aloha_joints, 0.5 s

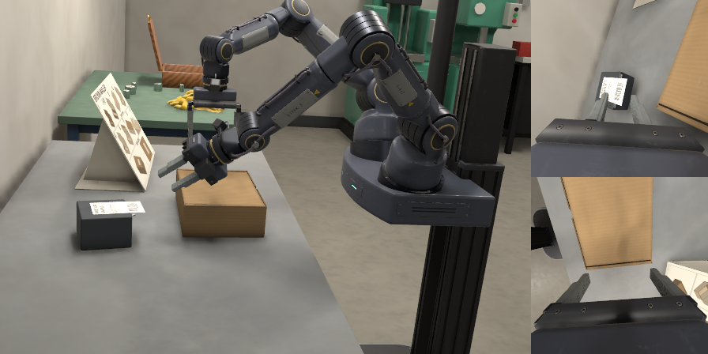R joints -3 52 29 73 -42 74 -50, 550 -62 988, -1 0 -100, 100 3 -1, 110. L joints 22 44 16 97 -10 -11 -95, 660 228 945, 78 -22 -58, -63 -27 -73, 40. Torso joints 546. Base. Camera 661 1673 1392, -14 -95 -28, -99 13 8
[0.380, 0.770, 0.274, 1.696, -0.178, -0.184, -1.650, 0.36, -0.048, 0.902, 0.510, 1.277, -0.739, 1.298, -0.879, 1.00, 0.546, 0.000, 0.000, 0.000]

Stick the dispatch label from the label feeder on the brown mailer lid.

[0.371, 0.825, 0.260, 1.729, -0.300, -0.392, -1.751, 0.36, -0.005, 0.872, 0.509, 1.243, -0.728, 1.335, -0.956, 1.00, 0.546, 0.000, 0.000, 0.000]
